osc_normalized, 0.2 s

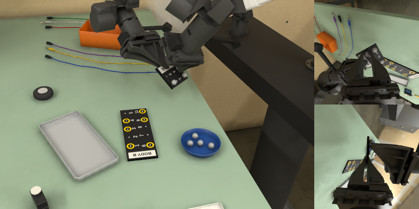R 448 -73 97, -15 84 -52, -28 47 84, 5. L 408 -57 99, 29 -48 -83, 3 87 -49, 21. Camera 776 644 563, -32 -73 -60, -93 38 3

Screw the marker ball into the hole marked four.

[0.000, 0.000, 0.000, 0.000, 0.000, 0.000, 1.00, -0.005, 0.003, -0.023, -0.158, 0.294, 0.507, 0.44]
